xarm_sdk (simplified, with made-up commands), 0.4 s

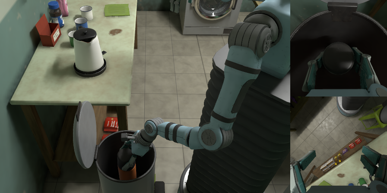R 553 -211 1126, 0 0 -100, 0 100 0, 120. L 302 469 796, 36 35 -86, 70 -71 0, 73. Camera -180 892 1779, 47 -53 -70, -74 -67 0
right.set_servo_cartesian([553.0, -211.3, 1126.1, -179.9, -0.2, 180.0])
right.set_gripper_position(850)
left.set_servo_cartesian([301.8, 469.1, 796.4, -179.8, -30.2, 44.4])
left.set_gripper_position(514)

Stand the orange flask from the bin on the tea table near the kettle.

right.set_servo_cartesian([552.5, -211.9, 1126.4, -180.0, 0.0, 180.0])
left.set_servo_cartesian([316.8, 464.6, 892.6, -179.1, -29.4, 36.9])
left.set_gripper_position(399)
